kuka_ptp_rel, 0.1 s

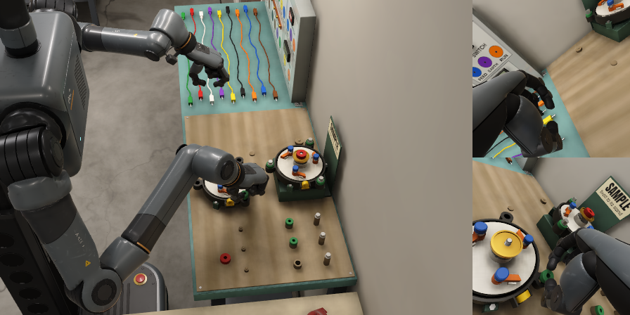R joints 11 28 -39 120 16 -73 21, 491 -58 57, 0 0 -100, 86 51 0, 6, tips 16 29 108, 25 57 110, 6 45 64, -14 42 56. L joints -21 49 -4 142 24 -73 36, 425 300 116, 0 0 -100, -100 -1 0, 9, tips 17 -28 108, 25 -64 109, 6 -44 75, -13 -40 66. Torso joints 725. Base. Camera 367 -922 1148, 7 67 -74, 99 -10 1

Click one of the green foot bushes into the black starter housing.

R: PTP_REL {A1 -0.22, A2 0.00, A3 -0.12, A4 -0.36, A5 -0.18, A6 0.53, A7 -0.09}
R: GRIP(0.0)
L: GRIP(8.5)
